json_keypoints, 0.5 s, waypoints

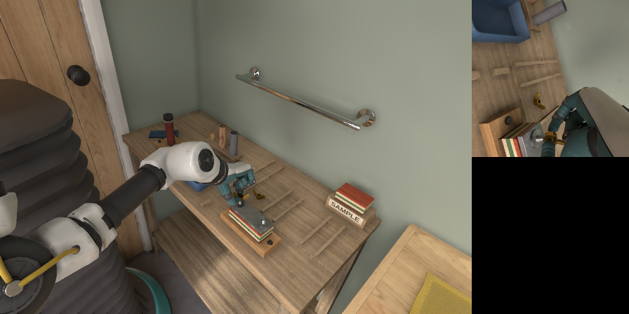R 354 -380 84, 15 -42 -90, 96 28 3, 4, tips 17 33 106, 19 59 108, 6 44 67, -10 42 60, -22 40 54. Base. Camera -67 -632 572, 68 44 -59, 57 -82 4
{"arm": {"points": [335.6, -329.9, 191.7, 342.5, -383.1, 83.7, 365.2, -376.6, 84.5], "thumb": [17.4, 32.9, 106.5], "index": [18.7, 58.8, 107.8], "middle": [6.4, 44.2, 66.9], "ring": [-9.9, 41.9, 59.7], "little": [-21.6, 40.0, 54.3]}, "base": [0.0, 0.0, 0.000]}

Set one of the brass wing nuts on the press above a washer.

{"arm": {"points": [335.5, -329.3, 183.4, 344.3, -383.0, 75.9, 364.5, -377.2, 76.7], "thumb": [17.4, 34.0, 105.5], "index": [18.5, 55.3, 106.4], "middle": [6.4, 44.0, 66.9], "little": [-21.1, 40.1, 54.0]}, "base": [0.0, 0.1, 0.000]}
